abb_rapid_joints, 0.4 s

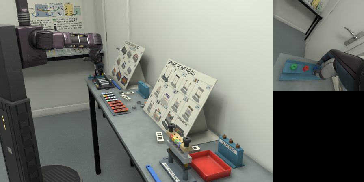R joints 84 12 -116 71 61 -34 53, 598 45 31, 0 1 -100, 87 49 0, 1, tips 13 30 105, 14 49 106, 5 37 59, -8 34 52, -18 33 47. Torso joints 718. Base. Camera -697 -1464 559, 71 62 -33, 65 -76 -3
MoveAbsJ [84.4,11.9,-115.6,71.0,60.8,-33.9,52.8], vmax, fine, tool0;
g_MoveTo 0.9;
Set_thumb [12.7,29.5,104.6];
Set_index [13.8,49.4,105.8];
Set_middle [5.3,36.6,58.7];
Set_ring [-8.1,33.8,52.4];
Set_little [-17.6,33.1,47.5];
Set_torso [717.7];
Set_base [0.0,0.0,0.0];

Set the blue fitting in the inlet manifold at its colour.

MoveAbsJ [93.7,15.3,-114.8,81.5,65.2,-39.5,54.7], vmax, fine, tool0;
g_MoveTo 0.0;
Set_thumb [13.7,34.6,103.5];
Set_index [14.4,44.0,104.5];
Set_middle [5.3,36.6,56.1];
Set_ring [-8.1,34.8,50.1];
Set_little [-17.5,34.1,45.7];
Set_base [-0.1,0.2,0.0];
